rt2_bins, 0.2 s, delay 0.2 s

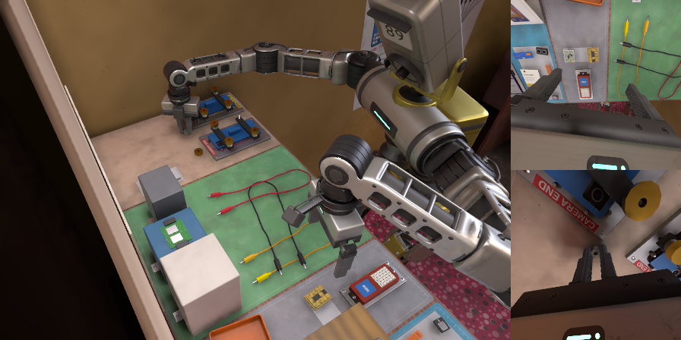R 571 -370 17, 0 1 -100, -92 38 0, 14. L 380 279 217, 0 0 -100, 0 -100 0, 110. Base. Camera 607 608 794, -19 -67 -71, -96 28 -1

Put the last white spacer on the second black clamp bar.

0 109 130 155 128 128 128 255 128 128 128 128 128 128 0 128 128 128
